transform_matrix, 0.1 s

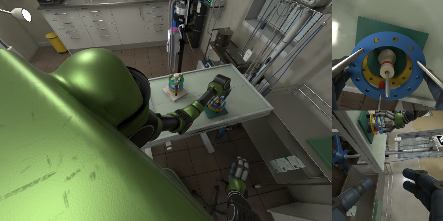R 408 -72 197, 90 40 -17, 16 7 99, 49, tips 0 -34 145, 12 33 146, -12 33 146. L 722 255 99, 1 2 -100, 97 -25 1, 117, tips 0 67 146, 12 -67 147, -12 -66 147. Base. Head 52 57. Camera 76 56 812, 34 43 -84, 79 -62 0
right matrix: -0.410 0.157 0.899 0.408 0.912 0.065 0.404 -0.072 0.005 0.985 -0.170 0.197; gripper: 0.049; thumb: 0.000 -0.034 0.145; index: 0.012 0.033 0.146; middle: -0.012 0.033 0.146
left matrix: 0.254 0.967 0.014 0.722 0.967 -0.254 0.021 0.255 0.024 0.008 -1.000 0.099; gripper: 0.117; thumb: 0.000 0.067 0.146; index: 0.012 -0.067 0.147; middle: -0.012 -0.066 0.147
base: 0.000 0.000 0.000
head: 0.907 0.987

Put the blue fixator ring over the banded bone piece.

right matrix: -0.410 0.157 0.899 0.408 0.912 0.066 0.404 -0.072 0.005 0.985 -0.170 0.197
left matrix: 0.254 0.967 0.014 0.722 0.967 -0.254 0.021 0.256 0.024 0.009 -1.000 0.099; gripper: 0.102; thumb: 0.000 0.043 0.149; index: 0.012 -0.045 0.150; middle: -0.012 -0.046 0.150
